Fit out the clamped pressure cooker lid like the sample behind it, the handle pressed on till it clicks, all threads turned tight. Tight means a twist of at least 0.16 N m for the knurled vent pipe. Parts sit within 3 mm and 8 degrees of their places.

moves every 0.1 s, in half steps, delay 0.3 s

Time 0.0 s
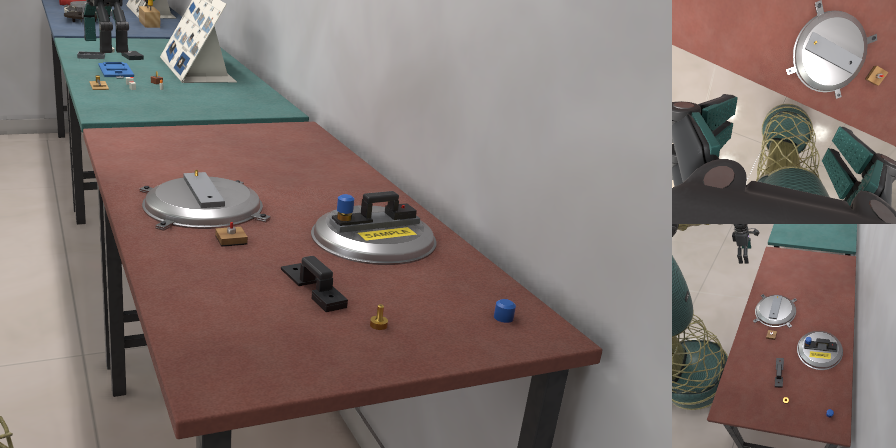C524 R399579626500600500548500412112e411469519

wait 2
R501500498
R504502498499498502500e514506497
R508504495e525512494
R511504493499496502500e532514489
R513504489499496502500e541518487
R517508487499496502500e546522486
R523510486500494504500e553528483
R525510485500494504500e561534481
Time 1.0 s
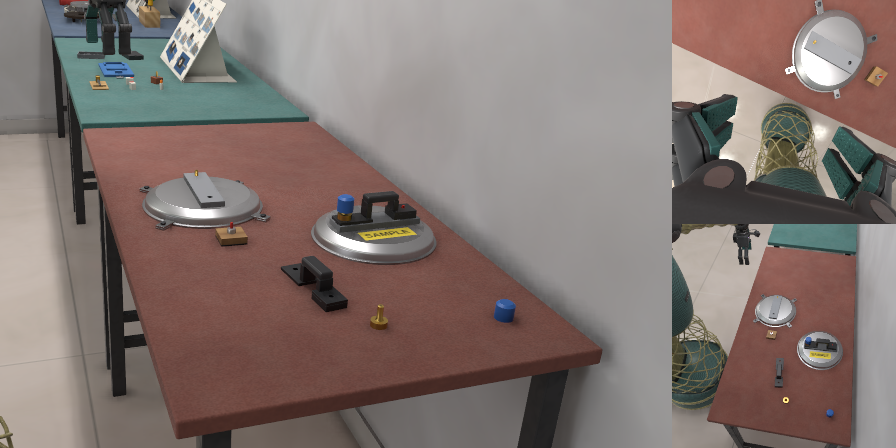C524 R401580625499600499550500413112e415471517

R529512483501494503500e565540478
R533516480501494503500e568546476
R536516480500494504500e570552472
R541518478501494503500e571556471
R545522476499496502500e574562467
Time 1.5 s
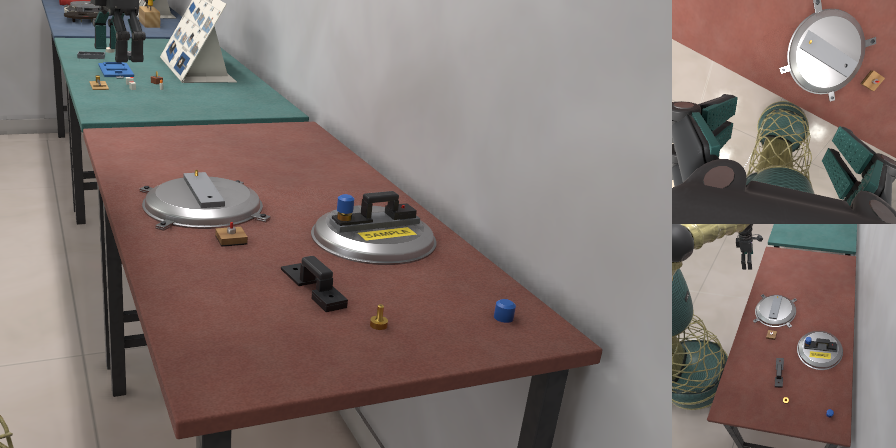C524 R407583621496600499554502416112e431480512

R549526473499496502500e573568465
R552528473502496501500e570572461
R555530470502498501500e568576457
R558534470502500501500e565578455
R559536468e558582454
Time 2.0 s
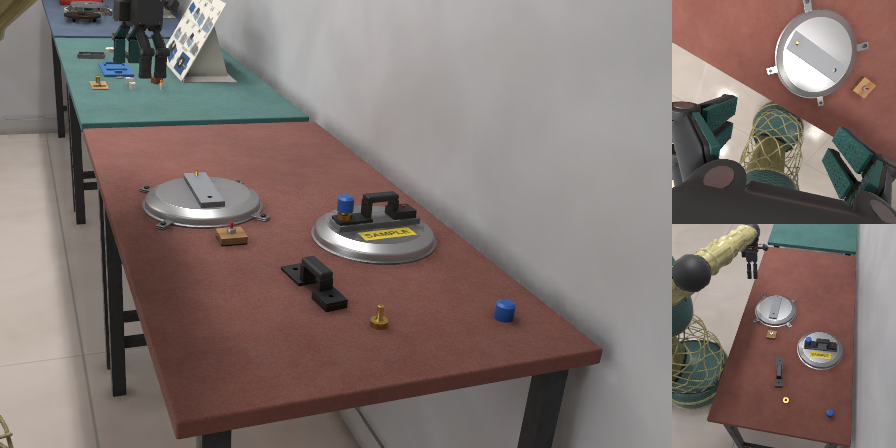C524 R419588614493600499559503419112e451496504

R559538464501500498500e553582450
R559540464502502497500e547582449
R559542464501504498500e542580450
R559542461499504497500e536578449
R554542460500506496500e530576450
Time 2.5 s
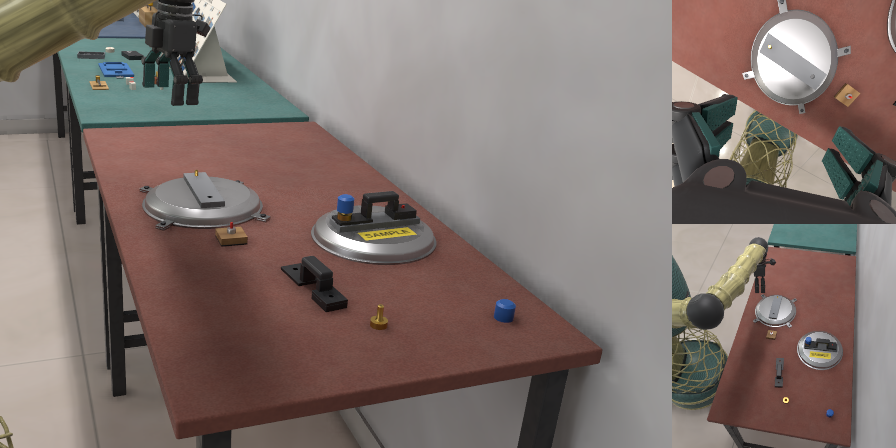C524 R435598605493600501559505420112e468519491

R551542458500506496500e525572447
R549540457499506497500e519566453
R547540461498506496500e515560455
R543538463498506496500e510556460
R538534464498506496500e508550460
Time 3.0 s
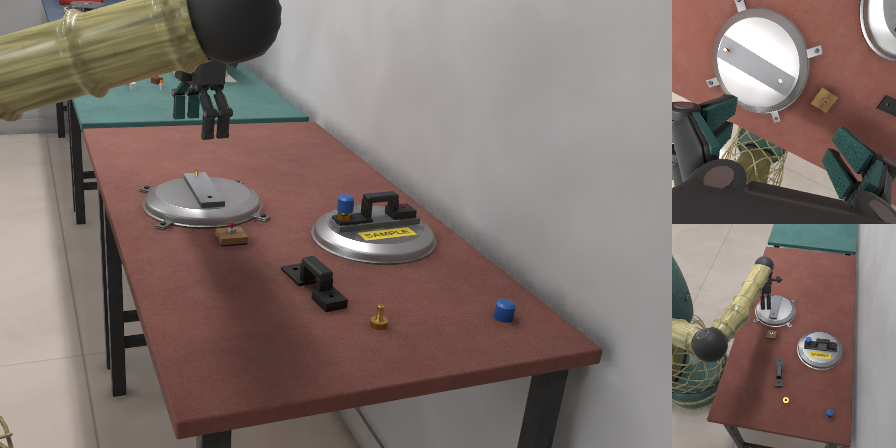C524 R451610594495600502556504417112e478540476

R531530468498506496500e506542464
R527526472499506497500e503534469
R522522476499504497500e501530475
R517516480498502496500e501524482
R511512486e501516487
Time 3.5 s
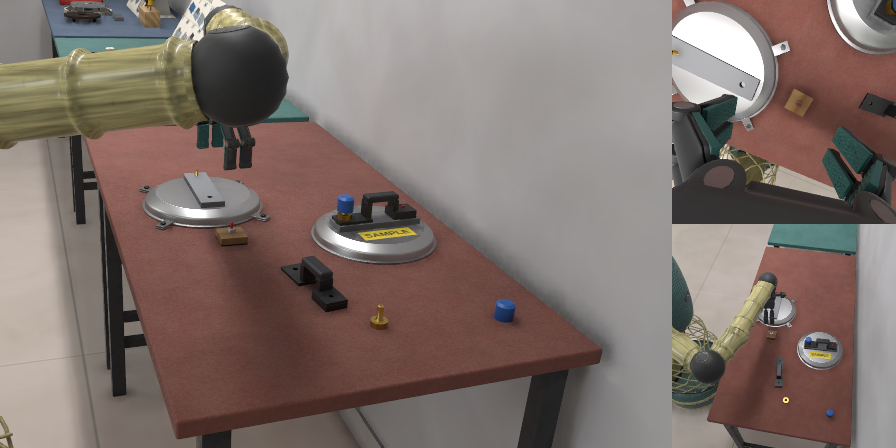C524 R463620584498600501551502414112e480555465

R505508491498502499500e500506493
Re500504496
hold
hold
R500518500500500500460
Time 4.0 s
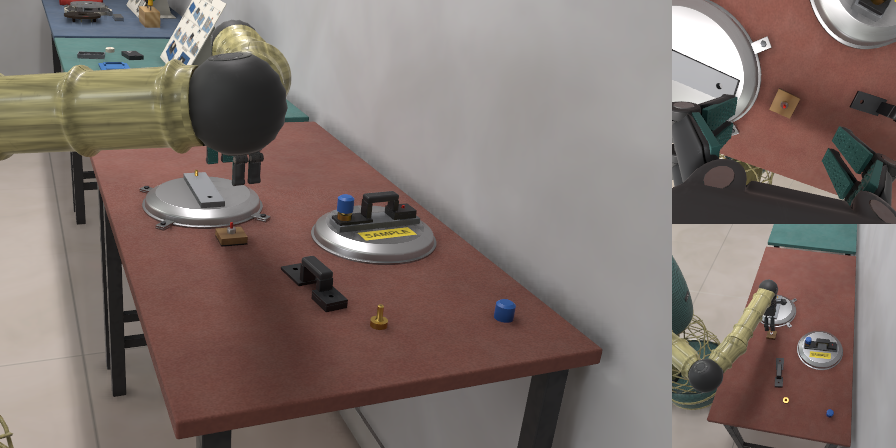C524 R467624579500600500549500413112e481561460

R500538500500500500460
R499560502500500500460e504526500
R499574502500500500460e506538506
R499576502500500500460e506538506
R500562500501500498472e503530502
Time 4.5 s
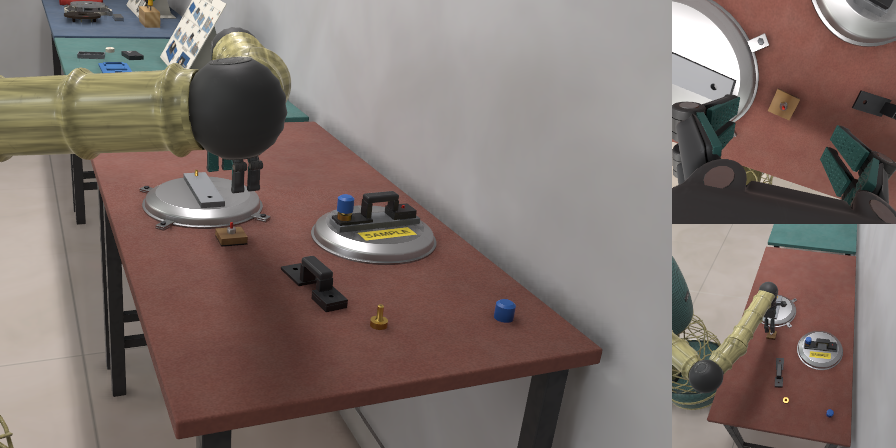C524 R467628579500600500548500412100e481562460

R500548500e502522501
R500536500e502518501
R499520502
hold
R498500499
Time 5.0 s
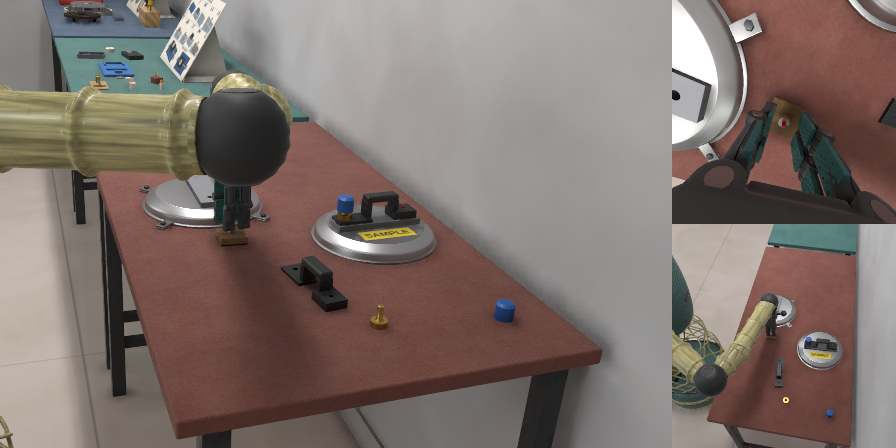C524 R467646579500600500548500412032e482571461

R498498499500500500468
hold
hold
hold
hold
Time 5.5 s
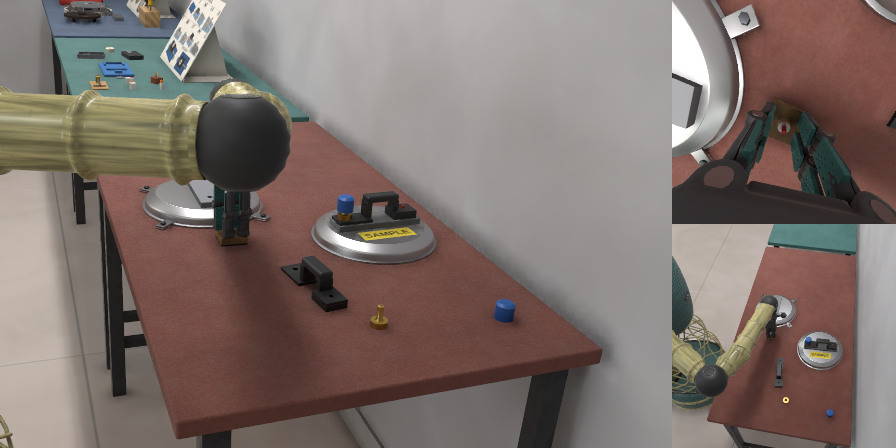C524 R467649579500600500548500412029e482572461

hold
R500486500
R498472503500498500500
R491458518500486500500
R482452538500470500500e504484535
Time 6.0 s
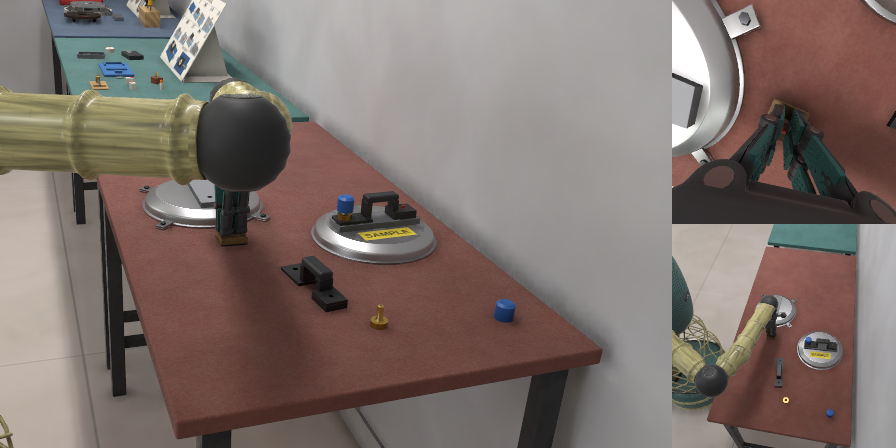C524 R467649579500600500548500412011e482572462

R467452566500444500500e507484565
R453458589500422500500e508480591
R450470594498420499500e505484604
R454484587500432500500e501494594
R470502561500456500500e500502566
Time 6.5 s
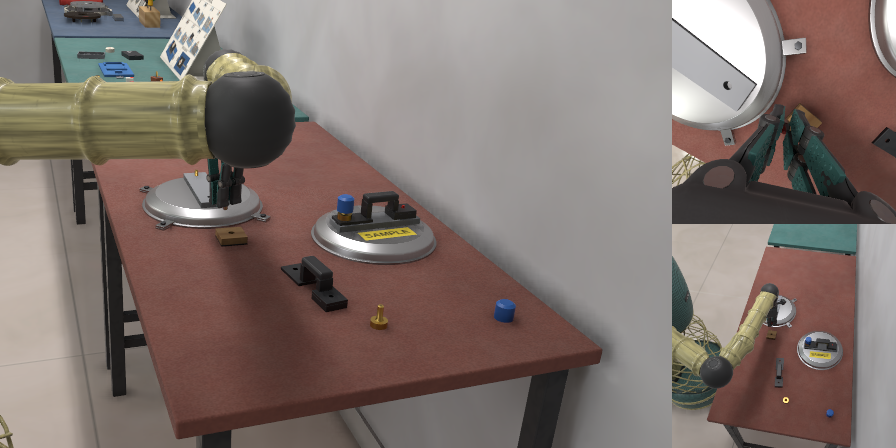C524 R462637590500600500574500433011e483568470

R482514534500478500500e499508539
R492512514502490501500e501510514
R498504503
hold
hold
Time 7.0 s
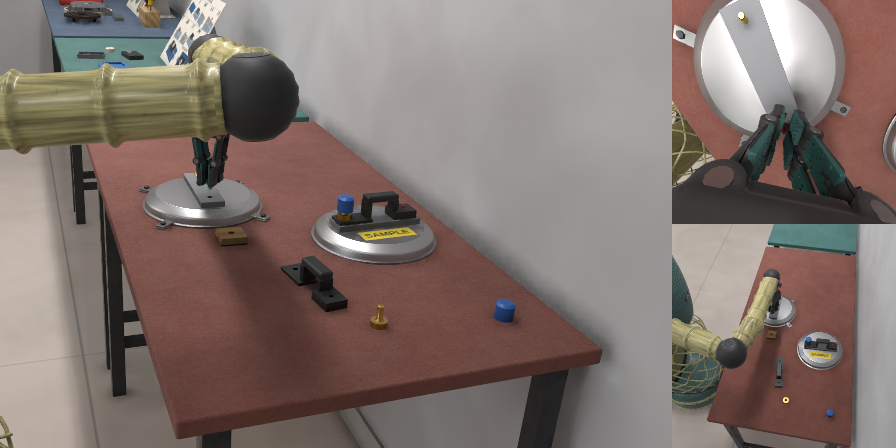C524 R453635606500600499596500472011e483566491

R500510500
R500518500
R500522500
R500524500
R500522500e502516497
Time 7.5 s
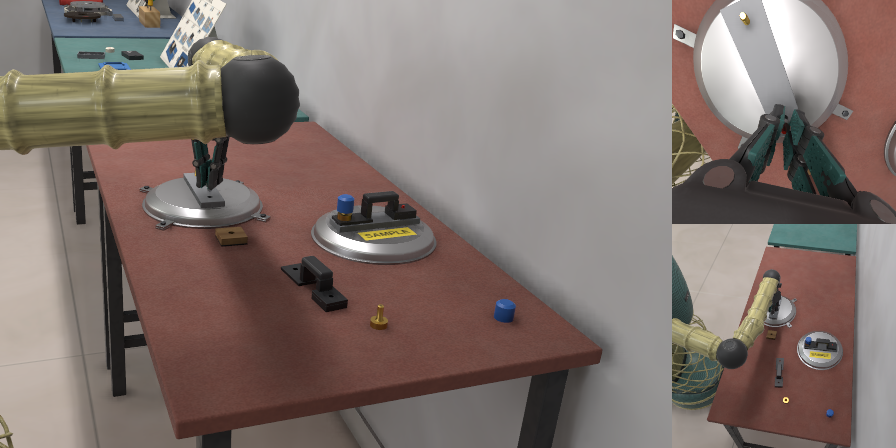C524 R453637607500600500596500473011e484567492

R500516500e502518497
R500510500e501508498
hold
hold
R500504500500500500523
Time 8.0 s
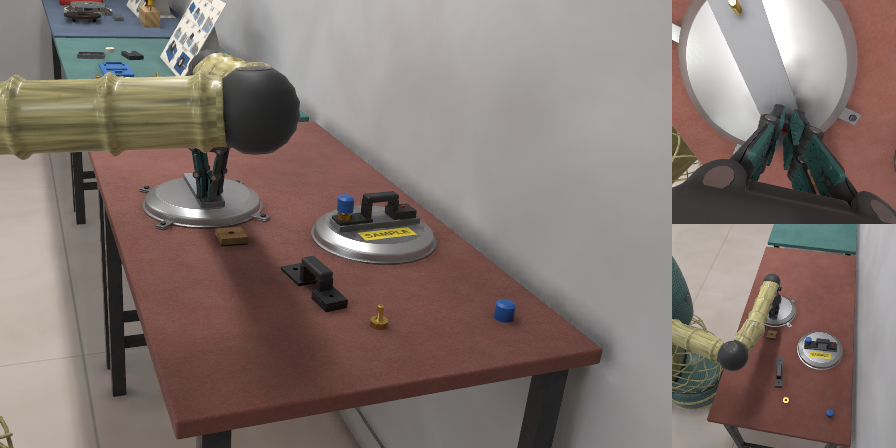C524 R453642607500600500596500473011e484570492

hold
hold
hold
hold
hold
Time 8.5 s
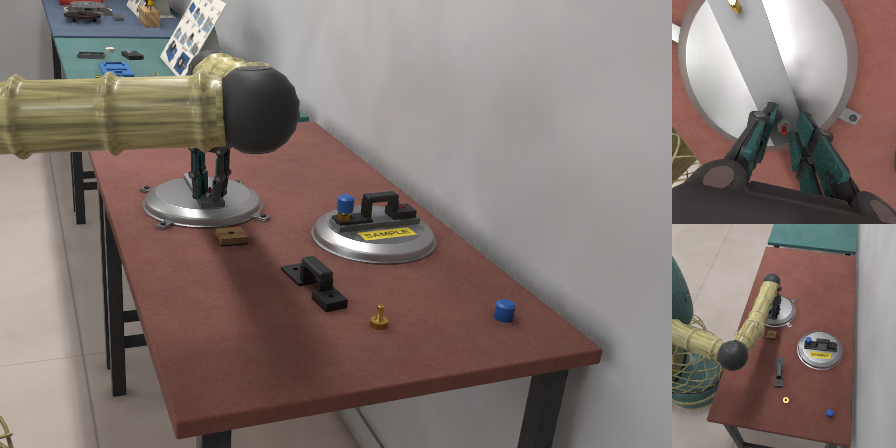C524 R453643607500600500596500473034e484570492

R500484500
R502464497500500500520
R518448474500494500500e498474468
R539444447500486500500e499482436
R558456423500478500500e497488412
R569470409500472500500e493492395
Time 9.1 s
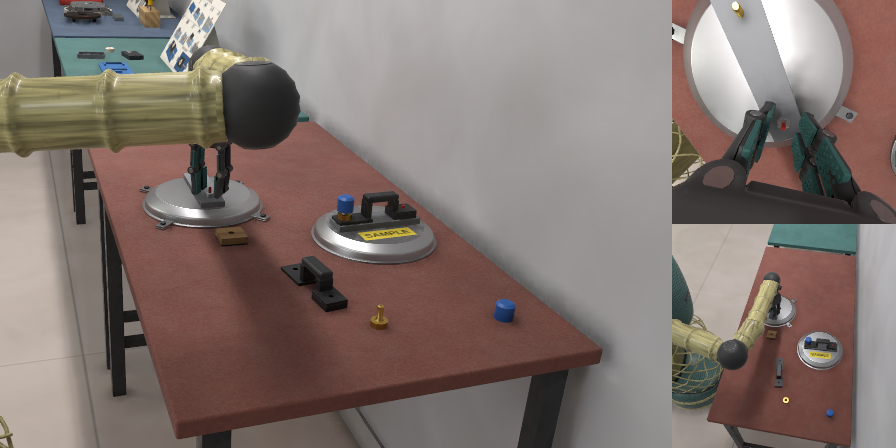C524 R453639606500600500596500473035e484568491

R572480404500470500500e489502391
R574486400498468499500e485508393
R574492400498466499500e481508400
R573496402498466499500e477508402
R573498402498466499500e474512407
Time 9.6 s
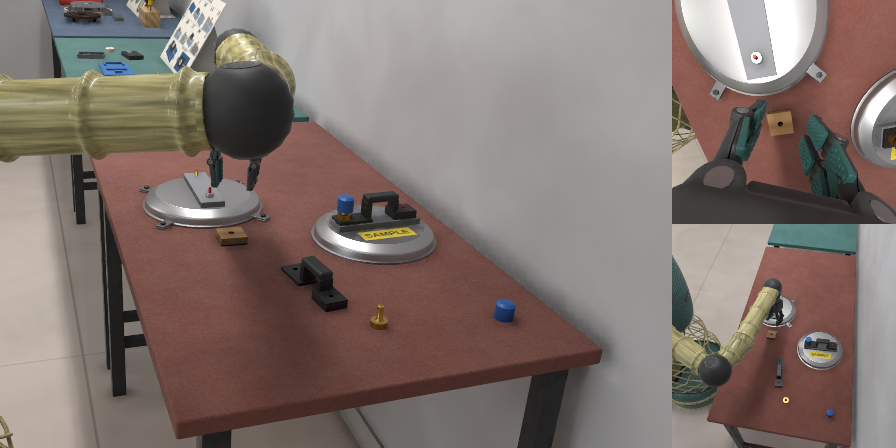C524 R469628585500600501600500494054e482565466

R574502400498466499500e472516408
R574508400500466500500e469514416
R572514404500470500500e468512422
R564520413498474499500e470516433
R554524425498480499500e476514451
